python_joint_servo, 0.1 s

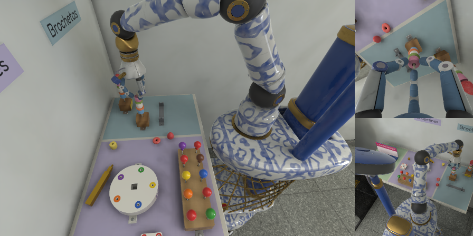R joints -23 30 -48 93 24 68 27, 524 -96 168, 1 0 -100, 54 -84 0, 27, tips 0 -22 146, 19 11 146, -18 11 146. Torso joints 519. Base. Camera 398 449 576, -5 -70 -71, -100 6 0
arm.servo_j([-0.395, 0.519, -0.833, 1.618, 0.413, 1.183, 0.466])
arm.gripper.move(0.027)
arm.move_thumb(0.000, -0.022, 0.146)
arm.move_index(0.019, 0.011, 0.146)
arm.move_middle(-0.018, 0.011, 0.146)
torso.move(0.519)
base.move(0.000, 0.000, 0.000)

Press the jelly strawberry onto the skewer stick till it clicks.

arm.servo_j([-0.420, 0.475, -0.851, 1.592, 0.378, 1.239, 0.500])
arm.gripper.move(0.044)
arm.move_thumb(0.000, -0.032, 0.146)
arm.move_index(0.027, 0.015, 0.146)
arm.move_middle(-0.027, 0.016, 0.146)
